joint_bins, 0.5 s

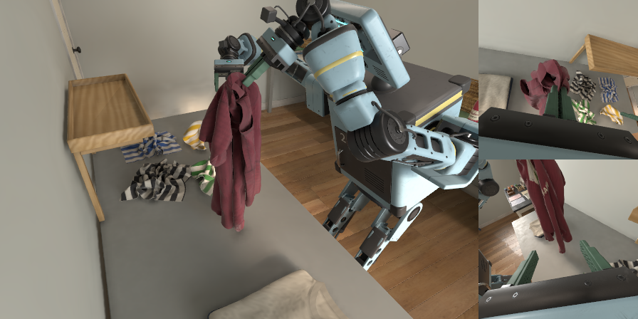R joints 8 101 31 102 151 -62 -52, 459 -344 1246, 37 80 -47, 90 -43 -1, 79. L joints 128 -1 -44 72 55 -108 51, 554 -21 1385, 65 -25 -72, -19 -97 16, 3. Torso joints 452. Base. Camera 870 584 1611, -36 -75 -56, -90 44 0

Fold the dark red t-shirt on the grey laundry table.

127 127 130 128 127 127 129 183 145 137 103 127 152 129 198 0 128 128 128 128
